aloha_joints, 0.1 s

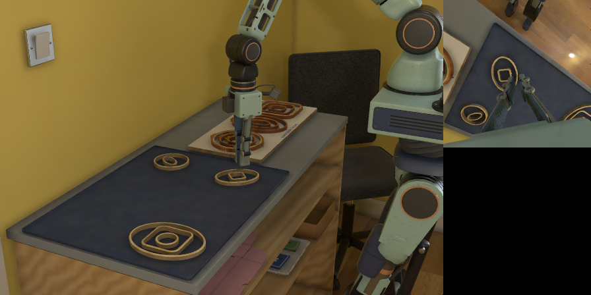R joints -5 43 31 116 -41 32 16, 400 222 87, 0 0 -100, -76 65 1, 14. Torso joints 433. Base. Camera -189 1521 693, 41 -83 -38, -89 -45 0
[-0.085, 0.756, 0.544, 2.027, -0.722, 0.558, 0.275, 0.10, 0.433, 0.000, 0.000, 0.000]

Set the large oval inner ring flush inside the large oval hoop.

[-0.191, 0.796, 0.560, 1.948, -0.710, 0.598, 0.302, 0.10, 0.433, 0.000, 0.000, 0.000]
